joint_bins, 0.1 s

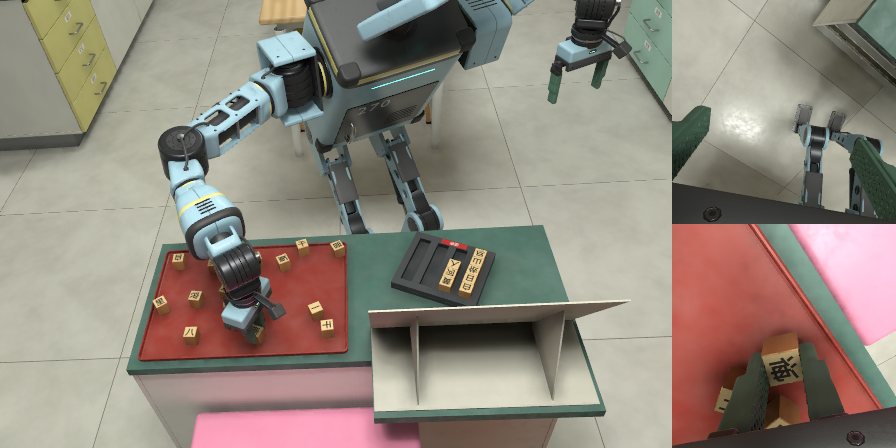R joints 126 68 -103 77 -87 81 -35, 533 -536 40, -1 -1 -100, 69 -73 0, 25. L joints 17 129 34 117 128 -83 42, 414 312 281, 0 0 -100, 0 -100 0, 110. Torso joints 309. Base. Camera 1286 -592 1056, -67 23 -71, 40 91 -8

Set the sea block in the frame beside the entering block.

132 129 130 129 128 134 128 0 128 128 128 128 128 128 128 255 128 128 128 128
